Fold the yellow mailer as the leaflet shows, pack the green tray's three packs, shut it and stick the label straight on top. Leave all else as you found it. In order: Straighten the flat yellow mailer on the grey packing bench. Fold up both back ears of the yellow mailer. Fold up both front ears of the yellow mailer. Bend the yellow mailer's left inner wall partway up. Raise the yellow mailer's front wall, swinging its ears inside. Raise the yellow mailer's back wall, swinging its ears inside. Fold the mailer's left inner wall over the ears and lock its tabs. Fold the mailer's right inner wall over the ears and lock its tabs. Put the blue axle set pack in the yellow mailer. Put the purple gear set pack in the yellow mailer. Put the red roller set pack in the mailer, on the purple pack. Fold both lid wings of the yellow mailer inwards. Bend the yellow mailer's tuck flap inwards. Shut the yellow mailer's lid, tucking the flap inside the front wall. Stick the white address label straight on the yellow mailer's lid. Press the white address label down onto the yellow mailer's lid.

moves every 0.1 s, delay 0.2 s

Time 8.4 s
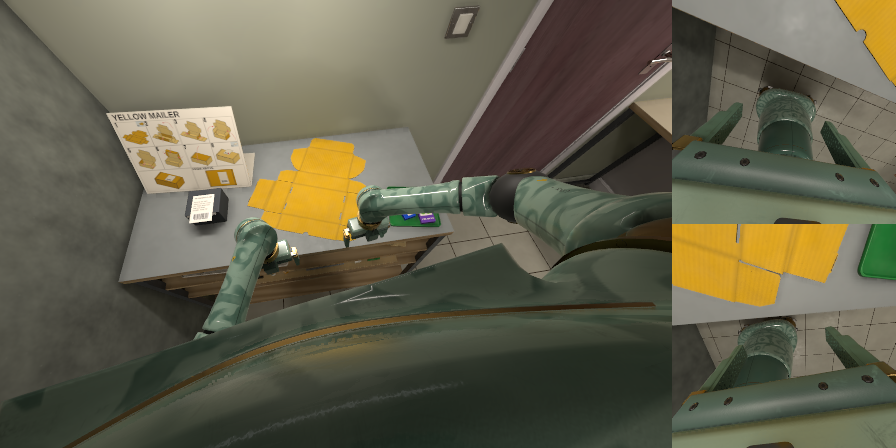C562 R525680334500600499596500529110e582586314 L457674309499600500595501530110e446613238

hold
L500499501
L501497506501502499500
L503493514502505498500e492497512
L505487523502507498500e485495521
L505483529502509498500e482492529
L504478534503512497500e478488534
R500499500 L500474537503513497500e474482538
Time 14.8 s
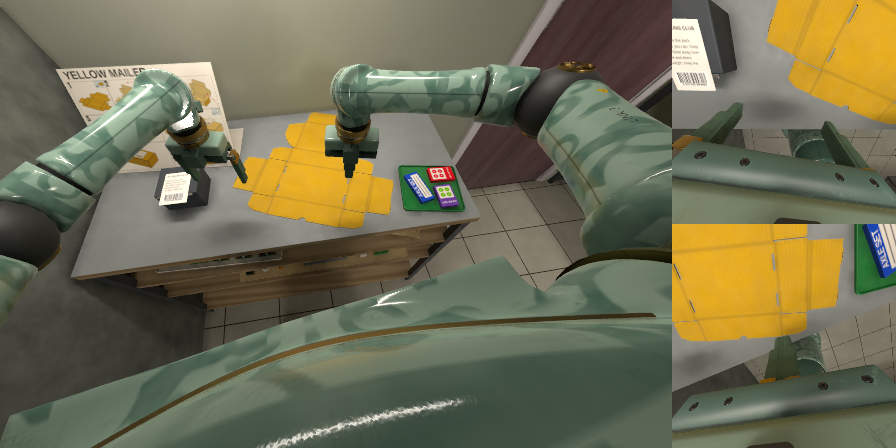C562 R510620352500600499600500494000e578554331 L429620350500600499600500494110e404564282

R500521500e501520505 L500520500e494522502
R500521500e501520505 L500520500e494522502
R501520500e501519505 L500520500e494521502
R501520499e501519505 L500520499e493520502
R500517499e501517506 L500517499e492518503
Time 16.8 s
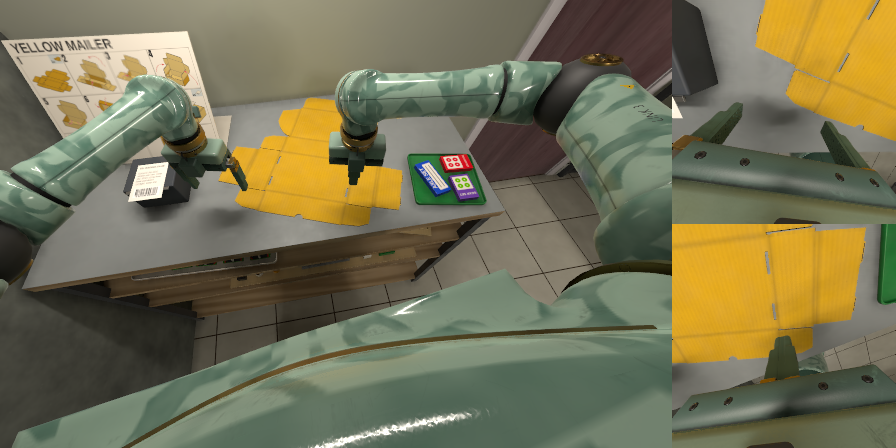C562 R512617345500600500600500494000e582551329 L431618342500600500600500494110e399563278

B522501480
B522501480
B522500480
B521500482
B519500483
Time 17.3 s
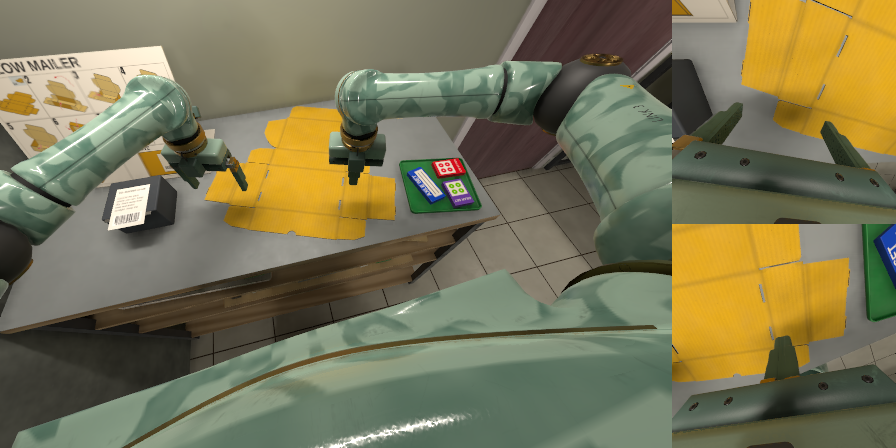C562 R513618345500600500600500494000e582551329 L431618342500600500600500494110e399563277

B517500486
B514500488
B510500491
B506500495
hold
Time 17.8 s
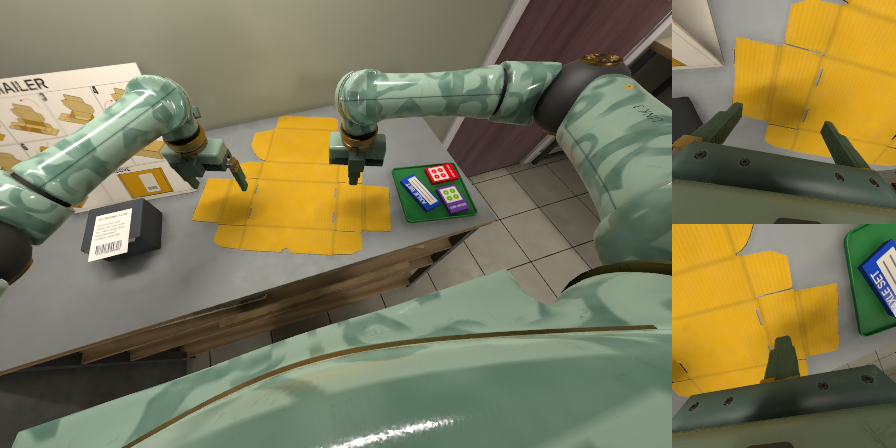C562 R512618345500600500600500494000e582551329 L431618342500600500600500494110e399563277

hold
hold
hold
hold
R501515511500497500500 L501513513500502500460
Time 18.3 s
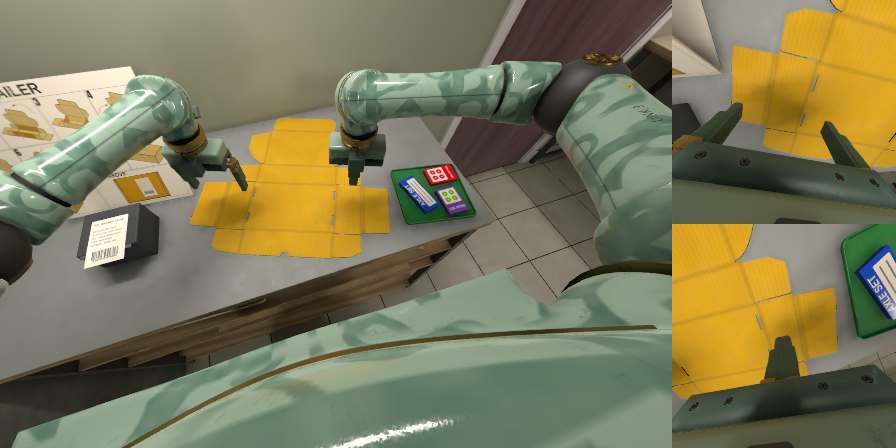C562 R512617345500600500600500494000e582551329 L431618342500600500600500494110e399563277

R502531522500495500500 L502528526500504500460
R502540521500494500500 L503539524500505500460
R501541513500494500500 L502541515501505501460
R500532505 L501532506501504501460
R500520501 L501521502501502500466
